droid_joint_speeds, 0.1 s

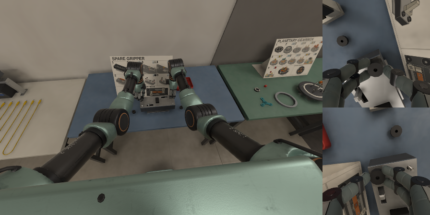R joints 46 -11 48 -7 -95 -165, 636 -133 897, 0 0 -100, -99 14 0, 19, tips 0 -18 146, 12 17 147, -12 19 147. L joints 49 -16 42 -10 -92 164, 634 77 897, 0 0 -100, 89 -46 0, 20, tips 0 20 145, 12 -18 147, -12 -17 147. Torso joints 781. Base. Camera 125 -7 1530, 54 -5 -84, -10 -100 0

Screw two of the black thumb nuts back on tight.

[-0.01, 0.00, 0.02, 0.00, -0.04, 2.10, 0.99, 0.000, 0.085, -0.038, 0.000, -0.066, -0.028, 0.000, -0.060, -0.029, -0.02, -0.03, 0.02, -0.06, 0.01, -2.07, 0.97, 0.000, -0.006, -0.019, 0.000, 0.042, -0.018, 0.000, 0.007, -0.018, 0.000, 0.000, 0.000, 0.00]
